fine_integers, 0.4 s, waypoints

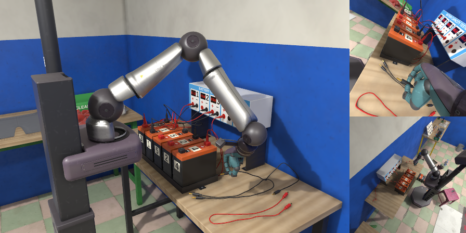R 441 -201 957, -6 2 -100, 34 94 0, 0, tips 18 37 105, 19 56 107, 6 45 63, -10 42 56, -22 42 51. Base. Camera -217 -892 1502, 49 81 -32, 85 -53 -2
44051,-20062,95712,-5336,-30345,-95,0,1755,3669,10505,1881,5616,10745,643,4488,6284,-1005,4247,5617,-2184,4200,5085,0,0,0

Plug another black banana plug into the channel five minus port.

42952,-18459,109251,-7279,-29891,-233,6,2075,5821,9141,2373,3415,9034,645,4496,6286,-1055,4184,5681,-2111,4121,5127,-1,18,0
